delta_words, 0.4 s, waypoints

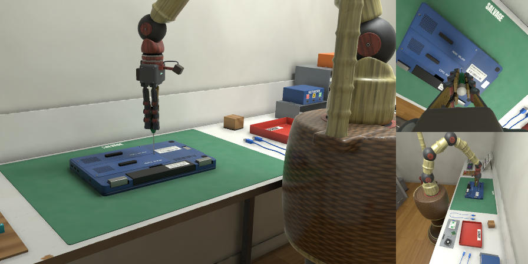R -129 314 1224, 0 100 0, 23 0 97, 13. Base. Camera 448, 1 27 96, 100 -2 0

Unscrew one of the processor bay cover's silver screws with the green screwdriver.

R right 3 down 4 near 3 ccw 56 close 13 B500500500
